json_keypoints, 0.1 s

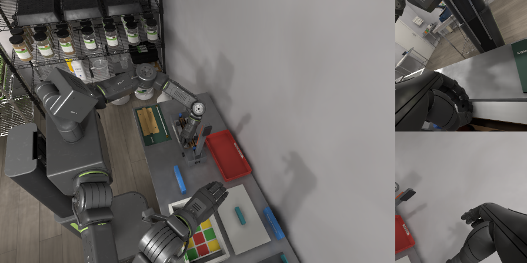R 380 -371 1343, 44 24 -87, 76 41 50, 81, tips 13 -10 103, 18 89 104, 3 90 105, -11 90 102, -24 88 86. L 490 91 935, 0 0 -100, 80 61 0, 16, tips 12 -26 104, 21 -54 105, 4 -53 105, -8 -33 49, -18 -34 44. Base. Camera 233 -575 1978, 26 54 -80, 93 -35 7
{"right": {"points": [327.3, -399.1, 1446.6, 342.0, -391.4, 1317.6, 418.8, -350.5, 1368.0], "thumb": [12.5, -10.4, 103.3], "index": [17.7, 89.0, 104.3], "middle": [3.3, 89.6, 105.3], "ring": [-10.5, 89.9, 102.2], "little": [-23.7, 87.8, 85.8]}, "left": {"points": [489.8, 90.8, 1054.6, 503.8, 101.4, 934.5, 475.5, 79.9, 934.6], "thumb": [12.0, -25.6, 103.7], "index": [20.8, -54.1, 105.1], "middle": [4.4, -53.5, 104.7], "ring": [-8.0, -33.5, 48.6], "little": [-17.9, -33.8, 43.6]}, "base": [0.0, 0.0, 0.000]}

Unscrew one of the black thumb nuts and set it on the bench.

{"right": {"points": [327.4, -399.0, 1446.6, 342.0, -391.3, 1317.6, 418.9, -350.4, 1367.9]}, "left": {"points": [487.8, 92.0, 1054.9, 492.4, 102.2, 935.0, 484.4, 83.1, 934.8], "thumb": [18.0, -59.1, 86.7], "index": [16.9, -35.1, 97.6], "middle": [4.4, -37.5, 97.2], "ring": [-8.0, -34.4, 47.9], "little": [-17.6, -33.8, 43.4]}, "base": [0.0, 0.1, 0.000]}
